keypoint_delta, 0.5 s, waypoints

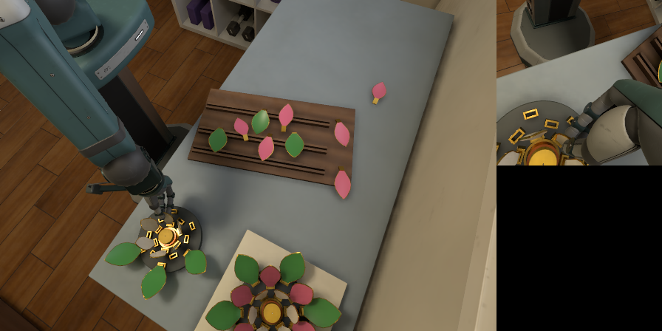R -244 619 134, -4 80 -60, 5 60 80, 0, tips 15 38 125, 21 53 126, 4 53 125. Base. Camera 710, -4 92 39, 100 4 0

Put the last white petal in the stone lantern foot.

R500500500499491487500510511t500493499i500509499m500509500 B500500500
